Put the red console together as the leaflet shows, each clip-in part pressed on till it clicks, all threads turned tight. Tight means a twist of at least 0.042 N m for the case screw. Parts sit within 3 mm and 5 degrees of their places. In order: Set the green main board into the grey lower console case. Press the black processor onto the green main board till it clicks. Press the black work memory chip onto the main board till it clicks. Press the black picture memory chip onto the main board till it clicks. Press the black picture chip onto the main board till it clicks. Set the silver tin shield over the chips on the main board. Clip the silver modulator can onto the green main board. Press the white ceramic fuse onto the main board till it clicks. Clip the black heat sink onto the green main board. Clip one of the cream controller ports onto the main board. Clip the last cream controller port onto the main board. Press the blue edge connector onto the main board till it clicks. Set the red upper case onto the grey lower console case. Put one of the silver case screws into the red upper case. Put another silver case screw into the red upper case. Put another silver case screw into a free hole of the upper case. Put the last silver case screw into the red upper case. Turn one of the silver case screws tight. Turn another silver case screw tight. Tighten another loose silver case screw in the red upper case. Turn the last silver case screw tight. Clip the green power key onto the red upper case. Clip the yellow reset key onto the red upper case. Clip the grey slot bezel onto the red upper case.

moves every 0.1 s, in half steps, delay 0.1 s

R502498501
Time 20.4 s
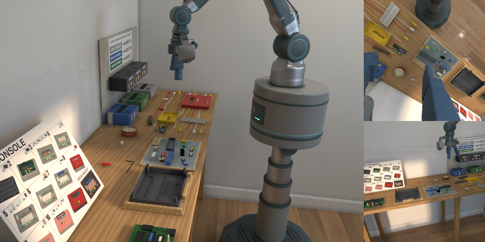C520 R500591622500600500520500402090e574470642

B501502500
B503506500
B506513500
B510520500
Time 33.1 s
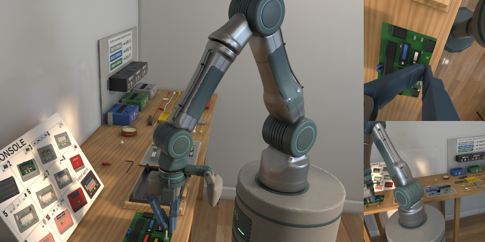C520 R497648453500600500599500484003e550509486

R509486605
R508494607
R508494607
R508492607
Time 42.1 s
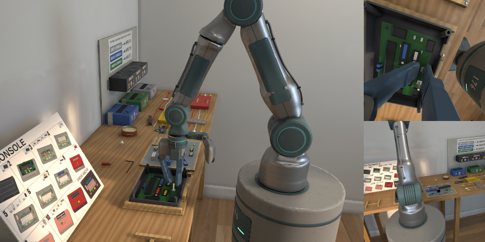C520 R500657521501600499599499483013e546508514

R522456499498508499500
R530448501496518498500
R532450506494528495500
R528458511492534494500
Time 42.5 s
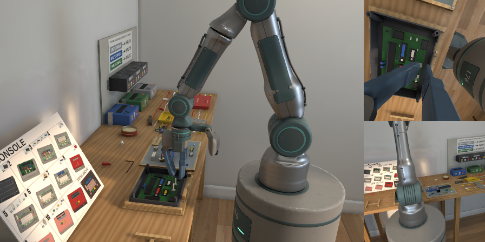C520 R505648521502600497597498475013e557504514

R521468512492538494500
R518474513492538494500
R516480514492538494500
R513482515492538494540
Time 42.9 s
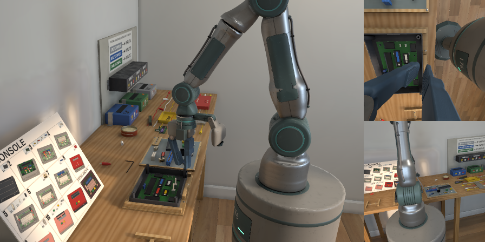C520 R509641524504599490586491450013e563502515

R511484514492538494540
R511486514492536494540
R511488514492536494500
R509490513492538494500
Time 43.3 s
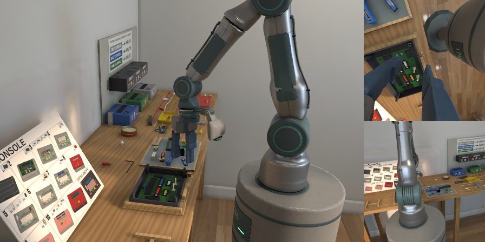C520 R511639527505598482569484429056e565502517

R509490513492538494500
R508490515492536494500
R508492515492536494500
R507494514492538494500
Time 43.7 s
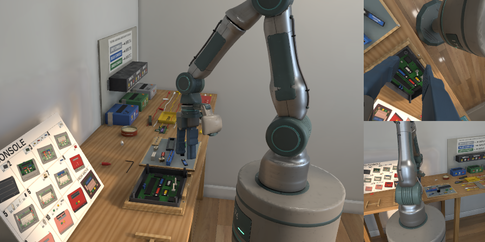C520 R512637531504597475546476414056e566502519

R507494514492538494500
R507492514492536494500
R505492513492536494500
R505494513492538494500
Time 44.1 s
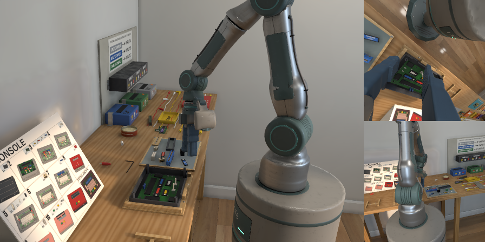C520 R513636534500595468520469407056e566502522

R505496513490538493500
R504496515490536493500
R504496515489536495500
R504496515489536495500
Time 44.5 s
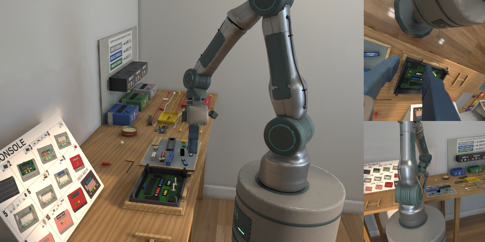C520 R514635537495592462492461408056e566503525

R504496515490536493500
R504496515490536493500
R505496513490536493500
R504498515490536493500
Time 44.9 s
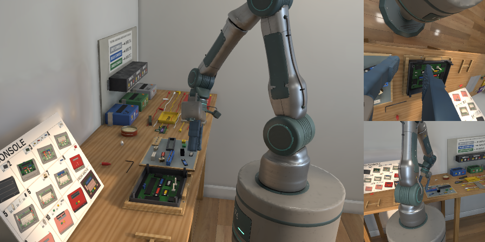C520 R514635541489589456466455417056e566503528

R502498514490536493500
R502498514489536495500
R504496515487536494500
R503496517487538494500
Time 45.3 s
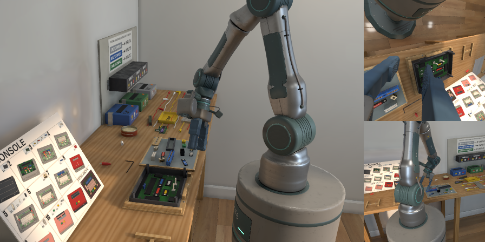C520 R514635544481586453444451433056e566504532

R501496516487536494500
R502498514487536494500
R501498516487536494500
R501498516487536494500
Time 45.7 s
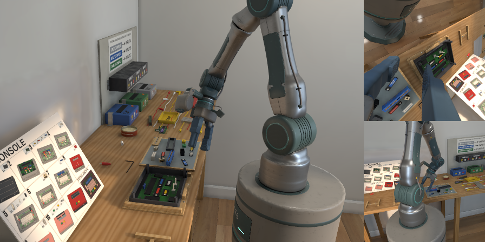C520 R514634548472583451426449456056e567505535

R501498516487536494500
R501498516487536494500
R501498516486534496500
R501500518485534495500
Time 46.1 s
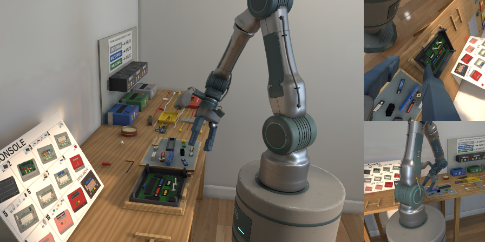C520 R514634552463579451415450483056e568505538

R501500518485536495500
R501500518485536495500
R501500516486536496500
R501500516485534495500
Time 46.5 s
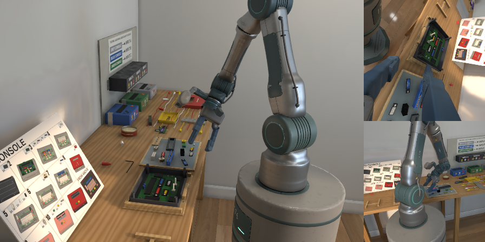C520 R514635556453575453413452511056e569506541

R501500518484534497500
R498502519484536497500
R499502517484536497500
R499502517484534497500
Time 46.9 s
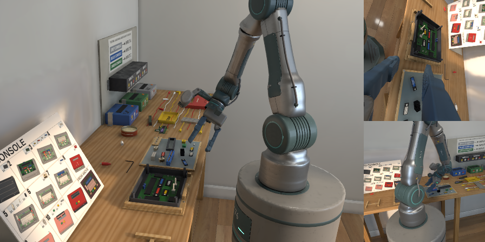C520 R513636560444571458418458539056e570507545

R500504520483534499500
R498506519483534499500
R498506519483534499500
R496506518483534499500
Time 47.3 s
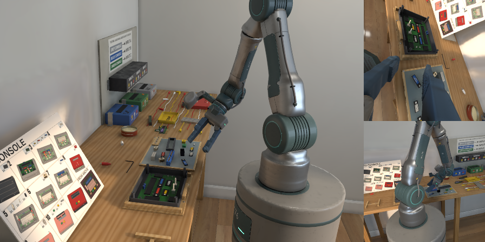C520 R512637565435567464430466563056e571509549

R495508520483536499500
R495512520482536501500
R495514520482534501500
R493516521484534501500
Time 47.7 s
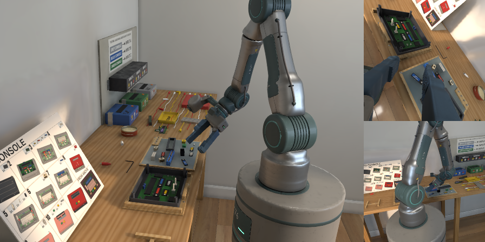C520 R511640569427563473449477583056e571511553

R488520521484534501500
R484528521483532503500
R478538519484528501500
R477544516488520501500
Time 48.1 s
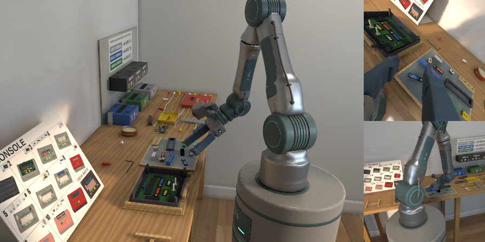C520 R508645574421559483470488595056e567517561

R479542508496510500500
R485530504500504500500
hold
R501500498
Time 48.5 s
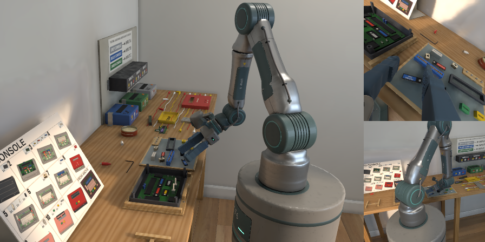C520 R503653576420559486477492597056e563522567

hold
hold
hold
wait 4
R502510505
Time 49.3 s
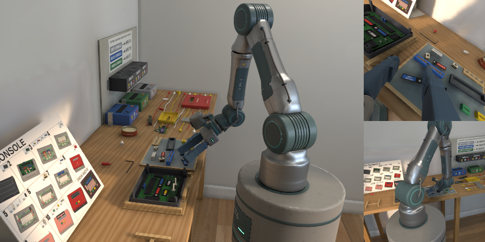C520 R503653576420559486477491597056e563522567

R501522512
R502526510
R502524501
R502514496
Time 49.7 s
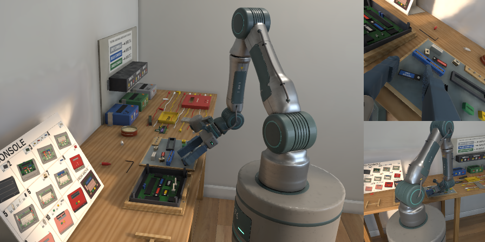C520 R503659578420559486477491597056e561527572

R502506496
hold
hold
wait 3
R502500496502500501487
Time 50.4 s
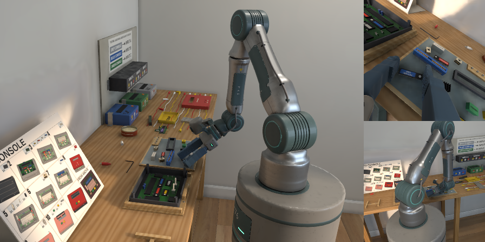C520 R503659577420559486477492597055e561527573

hold
hold
hold
hold
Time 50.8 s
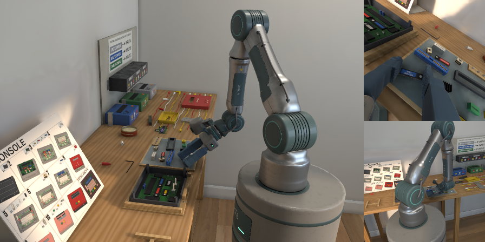C520 R504660577420559486477492597050e561527573

hold
R499500502502500501490
hold
hold
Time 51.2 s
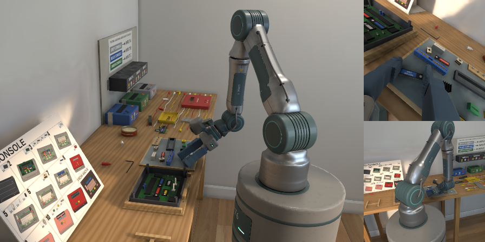C520 R503660577420558485477493597050e561528573

hold
R503490499
R501478498
R501460494502494501500
R498450486500486500500
